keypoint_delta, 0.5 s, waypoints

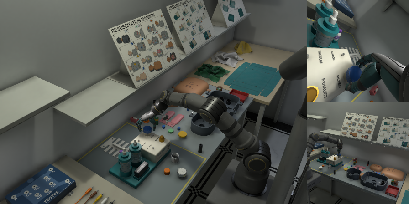R -37 897 1109, 1 100 1, -100 1 5, 58, tips 13 4 104, 20 75 105, 5 75 105. Base. Camera 1018, 0 55 84, 100 0 0

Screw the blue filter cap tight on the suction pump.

R503500502472501541523499457t500505500i500490500m500490500 B500500500
